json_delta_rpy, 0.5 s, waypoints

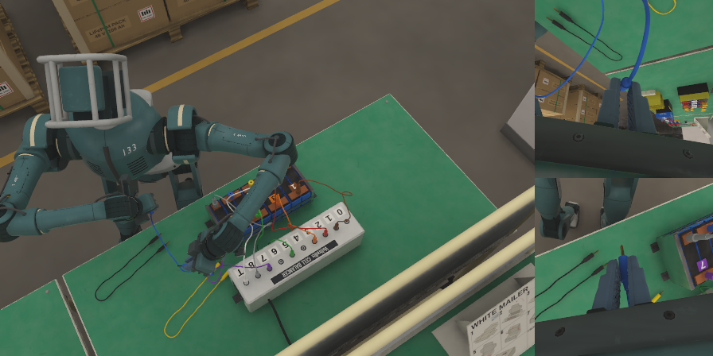R 247 93 246, -39 16 -91, -30 91 29, 10. L 445 226 292, 3 -61 -79, 98 -13 14, 10. Base. Camera 890 479 1617, -47 -1 -88, 5 100 -4

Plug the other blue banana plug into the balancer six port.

{"right": {"position": {"x": -11.6, "y": 17.0, "z": 62.4}, "rotation": {"roll": 7.4, "pitch": -11.4, "yaw": 19.7}, "grip": 0.01}, "left": {"position": {"x": 48.5, "y": 59.4, "z": 45.2}, "rotation": {"roll": 15.5, "pitch": -0.1, "yaw": 42.1}, "grip": 0.00}, "base": {"forward": -0.1, "left": 0.2, "turn_left": 0.0}}
